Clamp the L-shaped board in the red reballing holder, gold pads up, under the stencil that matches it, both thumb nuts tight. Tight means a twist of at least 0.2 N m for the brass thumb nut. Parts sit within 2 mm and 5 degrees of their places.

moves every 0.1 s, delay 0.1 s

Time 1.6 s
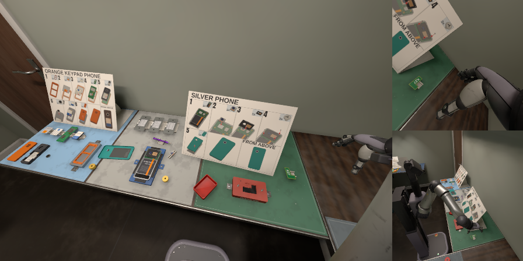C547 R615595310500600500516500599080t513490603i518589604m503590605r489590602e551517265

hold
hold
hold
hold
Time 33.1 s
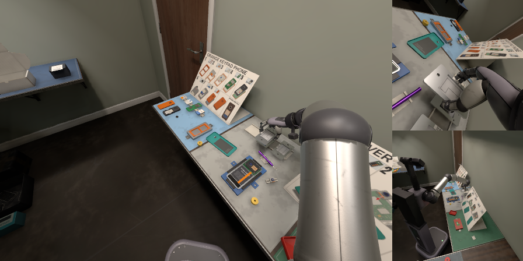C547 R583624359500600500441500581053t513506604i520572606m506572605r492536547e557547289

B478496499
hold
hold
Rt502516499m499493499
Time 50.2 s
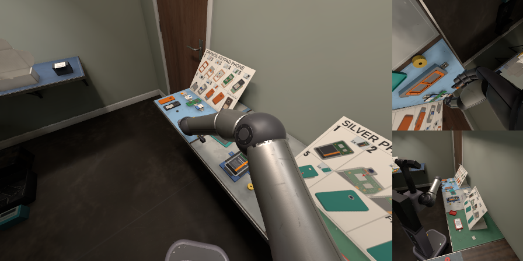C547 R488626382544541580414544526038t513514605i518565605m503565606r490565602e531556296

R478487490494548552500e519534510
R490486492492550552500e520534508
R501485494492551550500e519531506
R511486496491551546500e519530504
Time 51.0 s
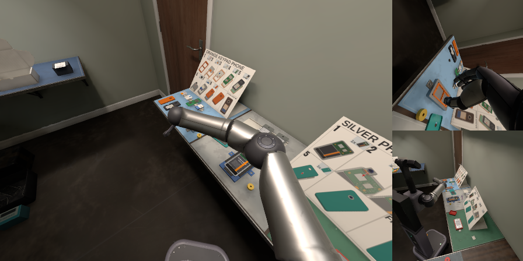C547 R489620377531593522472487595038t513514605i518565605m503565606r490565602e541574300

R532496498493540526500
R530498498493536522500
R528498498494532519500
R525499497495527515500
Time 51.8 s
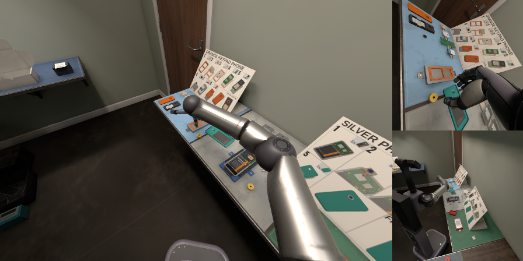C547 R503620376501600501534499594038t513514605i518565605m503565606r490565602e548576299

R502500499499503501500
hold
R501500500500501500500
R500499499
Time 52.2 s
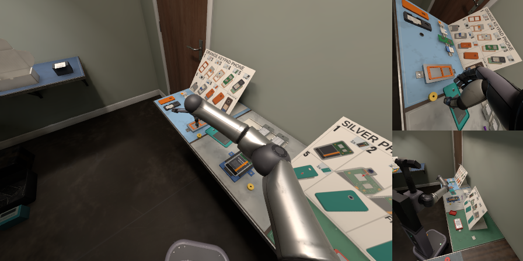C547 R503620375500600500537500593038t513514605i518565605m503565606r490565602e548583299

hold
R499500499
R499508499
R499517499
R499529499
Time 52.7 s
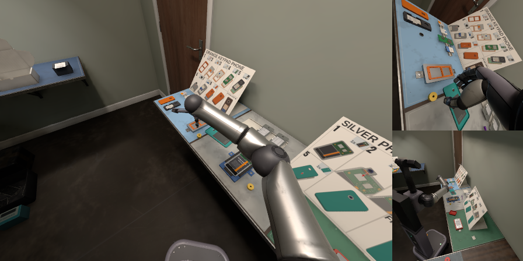C547 R503621376500600500537500593038t513514605i518565605m503565606r490565602e548584299

R500535499e499519498
R500534499
R499528499
R500519499
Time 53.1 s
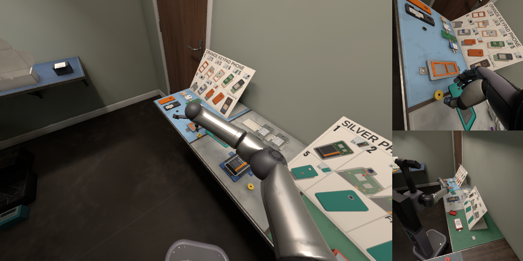C547 R503631375500600500537500593038t513514605i518565605m503565606r490565602e547589298

R499513499
R500507499
hold
hold
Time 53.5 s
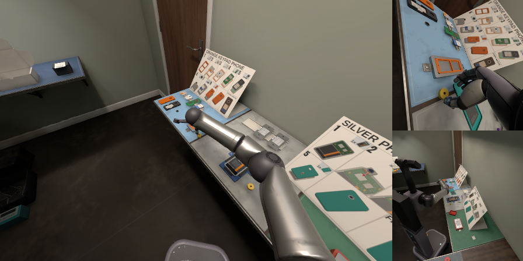C547 R503635375500600500537500593038t513514605i518565605m503565606r490565602e547590298

R499500499
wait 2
R499504499
R499509498
R499515497
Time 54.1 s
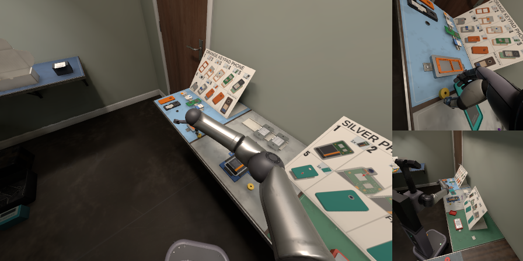C547 R503636375500600500537500593038t513514605i518565605m503565606r490565602e547590298

R499519497
R500518498
R500516498
R499512499
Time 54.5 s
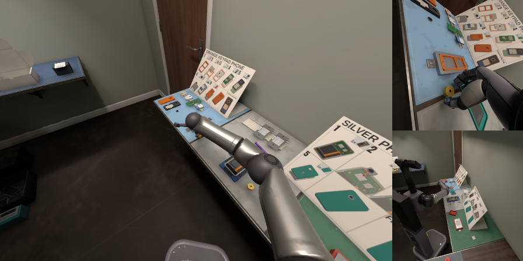C547 R503641375500600500537500593038t513514605i518565605m503565606r490565602e547593297

R499508499
R499505499
R500502499
hold
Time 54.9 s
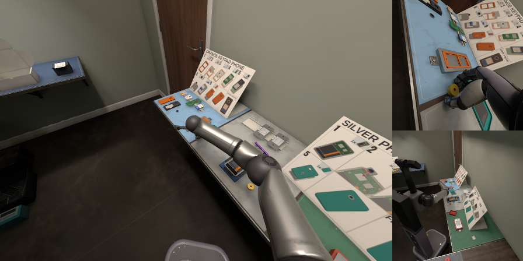C547 R503644375500600500537500593038t513514605i518565605m503565606r490565602e546593297

hold
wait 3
Rt500505500i500495500m500494500r500495500
hold
Rt500506500i500495500m500494500r500495500
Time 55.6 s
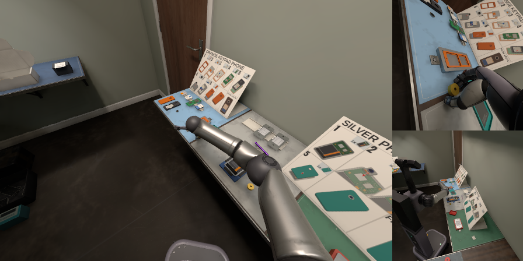C547 R503644375500600500537500593031t513517605i518562605m503561606r490562602e547593297

Rt500505500i500495500m500494500r500495500
Rt500505500i500495500m500494500r500495500
Rt500505500i500495500m500494500r500495500
Rt500505500i500494500m500494500r500495500
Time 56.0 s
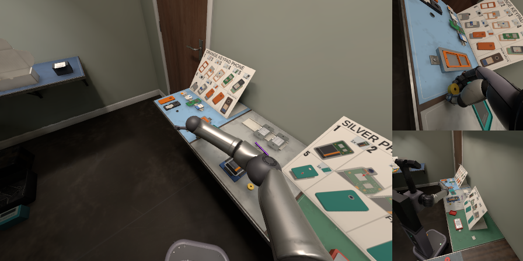C547 R503644375500600500537500593021t513522605i518556606m503555606r490556602e547593297

Rt500501499i500499499m500499499r500494500
Rt500506498i500497499m500498499r500494500
Rt501512496i500495498m500497498
Rt501515496i500493498
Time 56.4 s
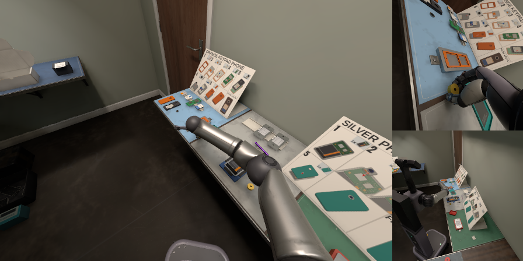C547 R503644375500600500537500593019t513523604i518556605m503554606r490550602e547593297

Rt501513496m501496498
R499496499i499492498m501495498
R499491499e501501499
R499483499t500511497
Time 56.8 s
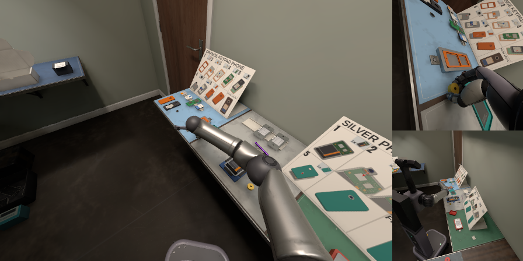C547 R503644375500600500536500593018t513525604i518556605m504554605r490549602e547593297

R500474499
R500464500
R500455500
R500454499
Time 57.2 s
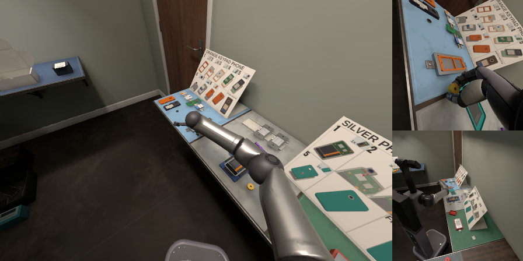C547 R503635375500600500537500593018t513524604i517556605m504554605r490549602e548590298

R500459499e502483503
R499470499
R499482499
R499491499
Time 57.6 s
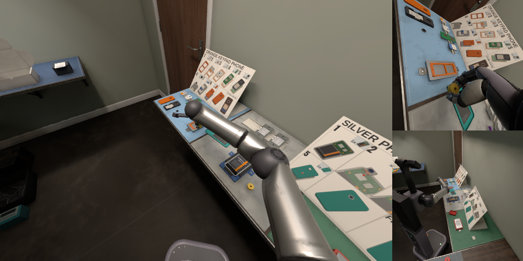C547 R503624375500600500537500593018t513524604i517555605m504554605r490549602e548585298

hold
hold
hold
B499500499
B494504490
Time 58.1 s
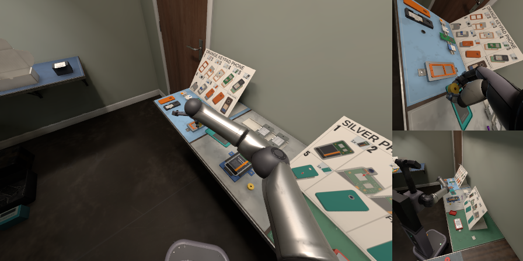C547 R503624375500600500536500593018t513524604i517555605m504554605r490549602e548585298

B485510474
B475518456
B466524442
B462528434
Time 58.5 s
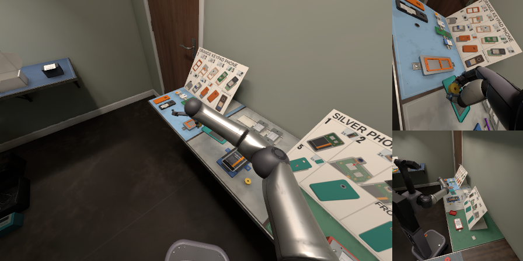C547 R503624374500600500537500593018t513524604i517555605m504554605r490549602e548585295

B461528433
B464526438
B471521449
B481514466
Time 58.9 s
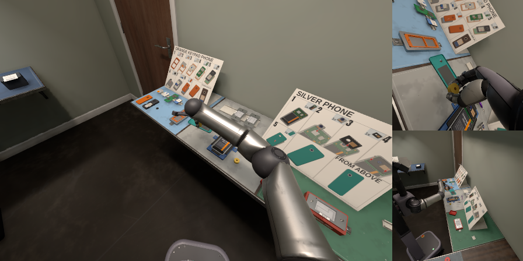C547 R503623375500600500536500593018t513524604i517555605m504554605r490549602e549585297

B491506484
hold
hold
hold
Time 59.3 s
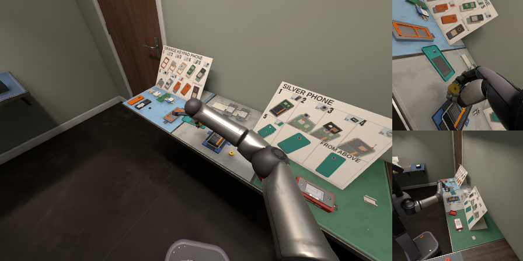C547 R503624375500600500537500593018t513524604i517555605m504554605r490549602e548585299

hold
hold
R508499494500493500500
R518500487500485500500
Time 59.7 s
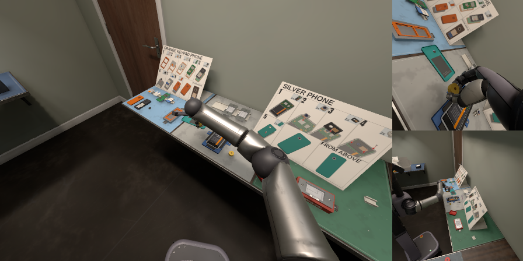C547 R503624375500600500536500593018t513524604i517555605m504554605r490549602e549585298

R534501477500472500500
R546501468501462500500e579510471
R555502462501454500500e586511459
R560501458501449500500e584507450
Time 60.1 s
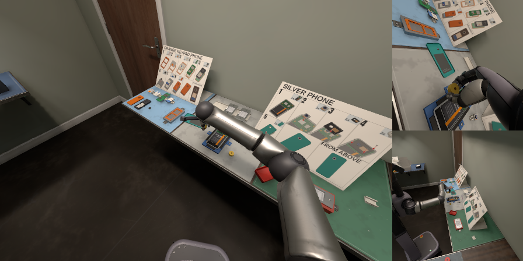C547 R513624369500600500509500600018t513524604i517555605m504554605r490549602e569587292

R562501456500447500500e576504444
R563501455500446501500e564501444
R563501456501446501500e553501444
R564500457501446501500e541501450
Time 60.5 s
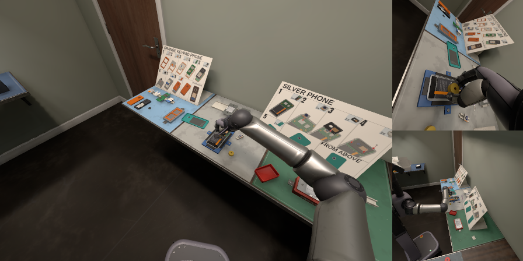C547 R531625356500600500456500590018t513524604i517555605m504554605r490549602e590588275

R564500457501446501500e531501457
R564500457501445502500e522501466
R563500457500445502500e515500475
R563500457500445502500e510499483
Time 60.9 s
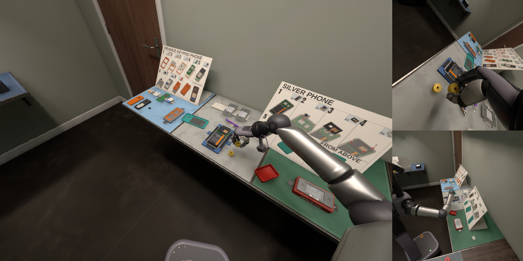C547 R551626343500600500415500553018t513524604i517555605m504554605r490549602e599589263

R563501457500444502500e506497489
R563501457500444502500e503497495
R563500457500444502500e501496499
R563500457499445501500e500493502
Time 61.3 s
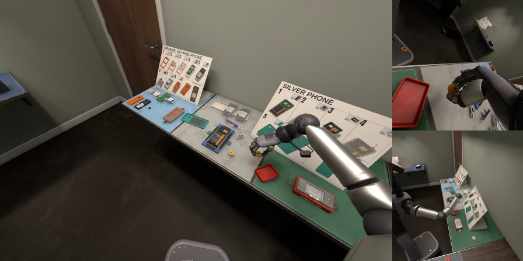C547 R570627330499600500400499499018t513524604i517555605m504554605r490549602e600588261

R563501457499445501500e501486502
R562501457498446501500e502480501
R559501459498448500500e504471500
R555501462498452500500e505466497
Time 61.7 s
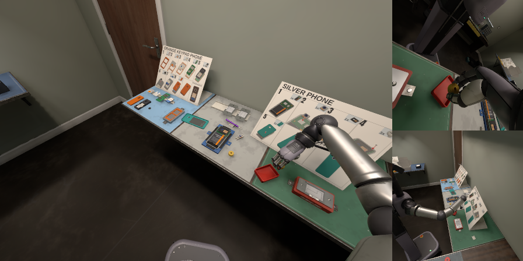C547 R589628317498600499416498445018t513524604i517555605m504554605r490549602e601583261

R545502468499461500500
R534504475499471500500
R521506484499482500500
R511507492
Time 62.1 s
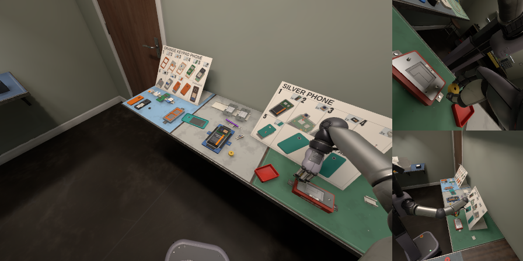C547 R602629308499600498444497417018t513524604i517555605m504554605r490549602e602577259

R504505497
R501503499
hold
hold
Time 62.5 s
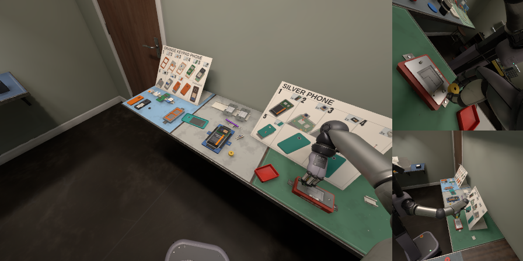C547 R604631307499600497449497414018t513524604i517555605m504554605r490549602e602577259

hold
R500503499
R500507498
R500510497
R500509497
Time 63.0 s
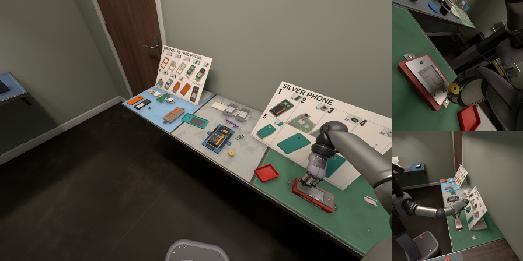C547 R605632307499600497449497414018t513524604i517555605m504554605r490549602e602577259

R500507498e500495501
R500504499
R499502500
hold
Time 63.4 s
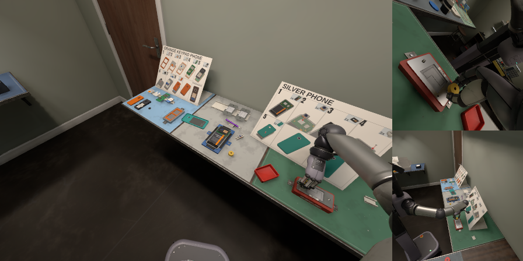C547 R605635306499600497449497414018t513524604i517555605m504554605r490549602e602577259

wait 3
R499500500
R499501500
R498503499
R498504499
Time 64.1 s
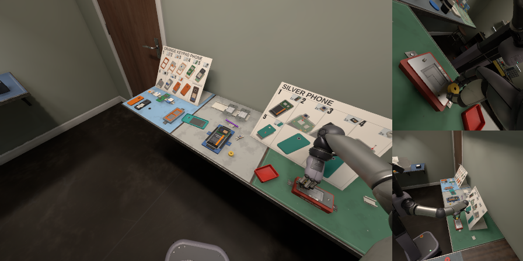C547 R605636306499600497449497414018t513524604i517555605m504554605r490549602e602577260

R498504499
R499503500
hold
hold
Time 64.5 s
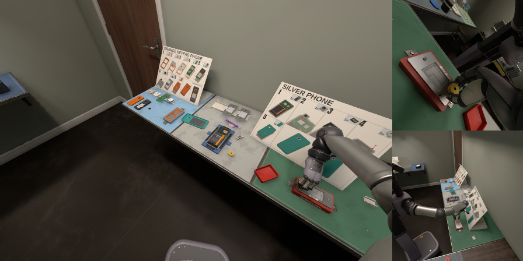C547 R605638306499600497449497414017t513524604i517555605m504553605r490549602e602577260

hold
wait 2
R499500499500514500500t500515496i500489497m500495498
R499500499500530500500t500516495
R500500499500549500500t500517495i500488496m500494498
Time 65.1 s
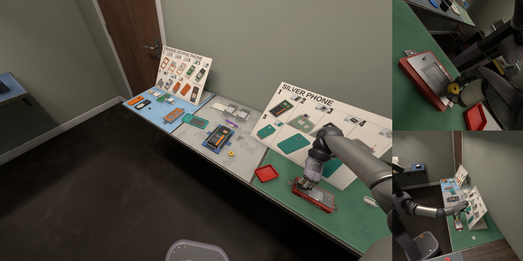C547 R605638306499600497441497420017t512524604i518555605m503553605r490549602e602578259

R500500499500562500500t502517495i500489497
R500500499500571500500
R500500499500575500500
R500500499500577501500
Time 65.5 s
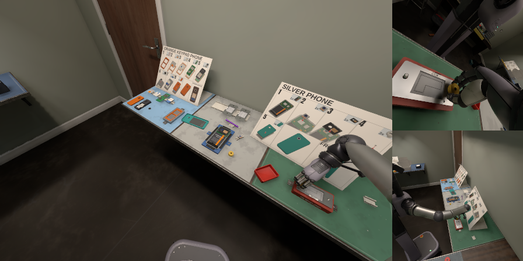C547 R605638306498600499404498474017t511524604i519554605m503553605r490549602e606578248

R500500499500578501500
R499500498500578501500
R499500498501578501500
R499500499501576501500t504517495
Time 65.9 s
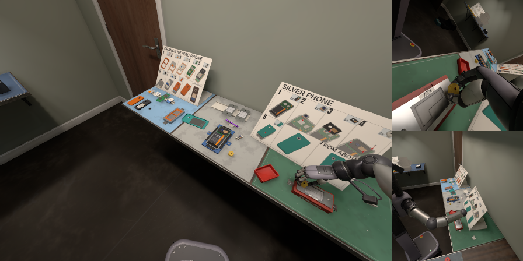C547 R605638306498600500414499551017t511524604i519554605m503554605r490549602e609578228

R499501499501574501500
R499500499502569501500
R498500499502563501500
R498500499502558500500
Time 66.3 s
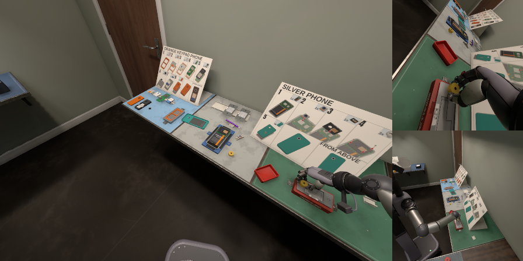C547 R605638306499600501471499596017t512525604i519555606m503554605r490549602e607578212

R497500499502556500500
R497501500502556500500e498504495
R498501500502559500500t504515495i498488495
R498500501502565499500
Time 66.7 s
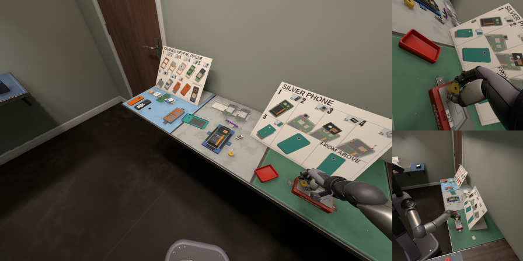C547 R604637306499600502528498596017t512525604i519555605m503554605r490549602e606578210

R498500501501571499500
R498500501501576498500
R499500502501578498500
R499500502501578498500
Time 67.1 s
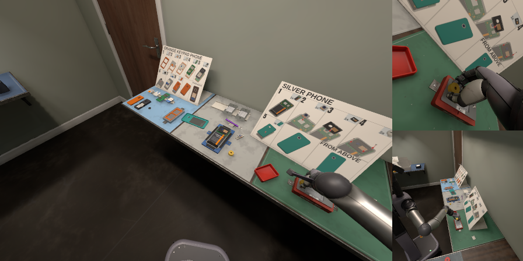C547 R604637306500600502586499551017t514525604i518556605m503553605r490549602e608578223

R499500501500575498500
R499499501500567498500
R499499501499555498500
R499499501499536498500
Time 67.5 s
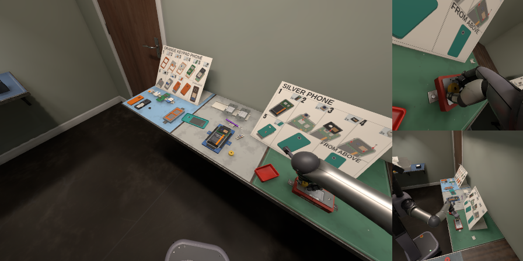C547 R604637306502600501598498481017t514524604i518555604m503553605r490549602e608576242

hold
hold
hold
hold
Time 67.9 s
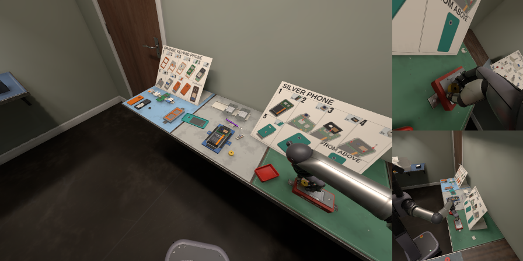C547 R604637306503600500594497465017t514524604i518555604m503553605r490549602e607576247

hold
Rt501510498i500493499m500497499
Rt500502500i500499500m500499500
Rt500499500i500501500m500501500r500501500
Rt500498500i500502500m500503500r500503500
Rt500497500i500503500m500504500r500505500
R499500500t500495500i500506500m500508500r500508500
Rt500495500r500509500
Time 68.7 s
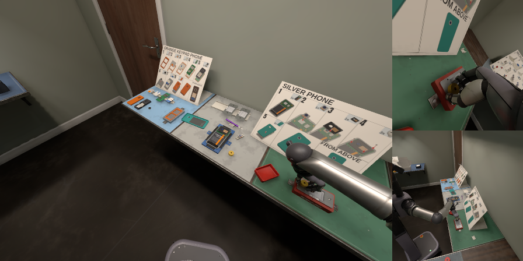C547 R604637306503600500594497465023t513521605i518558605m503556605r490552602e607576247

Ri500502500r500509500
Rt499498500
Rr500503500
R499499500500495500500
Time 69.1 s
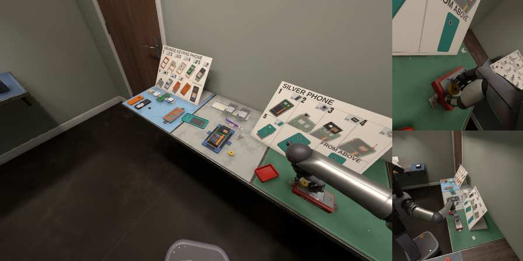C547 R604637306503600500594497465032t513517605i518561605m503562605r490562602e607576247

R499499500500482500500
R499498499500470500500
R499498499500467500500
R499498499500469500500
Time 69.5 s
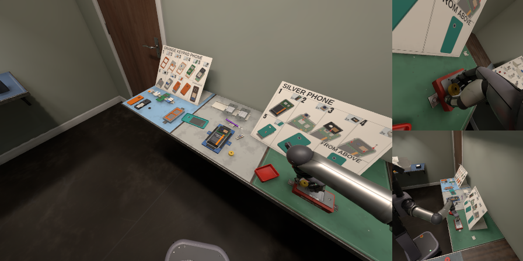C547 R604637306503600500598497482032t513517605i518561605m503562605r490562602e608576241

R499499500500472500500
R499499500500474500500
R499499499500474500500
R499499499501475500500
